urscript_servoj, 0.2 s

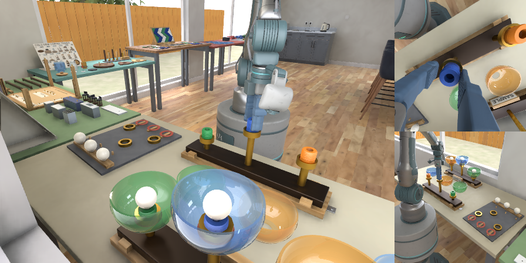R joints -53 9 122 -1 48 73, 282 331 194, 1 0 -100, 34 94 1, 46. Torso joints 119. Base. Camera 737 805 484, -43 -79 -44, -88 47 1
servoj([-0.9241, 0.1595, 2.1287, -0.0091, 0.8436, 1.2735])
rq_move(124)
set_torso([0.119])
set_base([0.000, 0.000, 0.0000])

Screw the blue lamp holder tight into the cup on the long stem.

servoj([-0.9416, 0.1482, 2.1416, -0.0037, 0.8414, 0.8250])
set_base([0.000, 0.000, -0.0001])
